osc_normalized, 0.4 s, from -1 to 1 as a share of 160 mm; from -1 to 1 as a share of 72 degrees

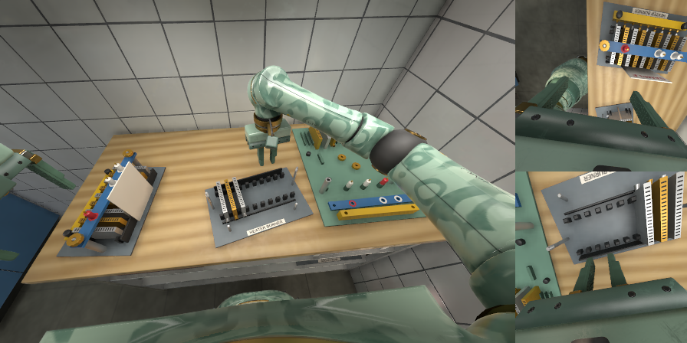R 492 -68 125, -8 -1 -100, -19 98 0, 24. L 302 343 248, 1 0 -100, 98 -18 1, 110. Base. Camera 152 -7 517, 61 -6 -79, -10 -100 0

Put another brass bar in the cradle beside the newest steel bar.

[0.398, -0.609, 0.001, 0.015, -0.111, -0.054, 0.56, 0.000, 0.000, 0.000, 0.000, 0.000, 0.000, -1.00, 0.000, 0.000, 0.000]
